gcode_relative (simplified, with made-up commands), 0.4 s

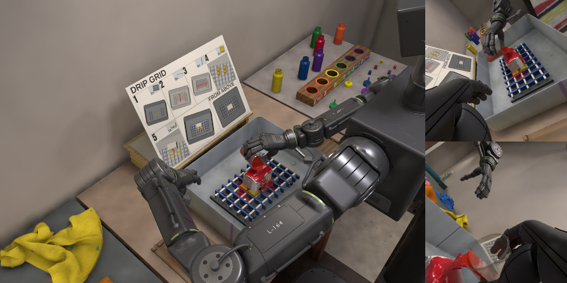R 417 46 136, 44 50 -74, 35 67 66, 40, tips 13 12 105, 18 64 105, 3 65 105, -11 64 102, -23 74 92. L 414 333 202, 0 0 -100, -26 97 0, 81, tips 12 21 98, 18 -99 98, 3 -99 99, -10 -100 96, -24 -97 79. Base. Camera -100 756 1060, 50 -51 -70, -71 -70 0

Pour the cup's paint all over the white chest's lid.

T1 G91 G1 X2.4 Y21.1 Z1.4 A-1.0 B-2.8 C0.0 S25.2
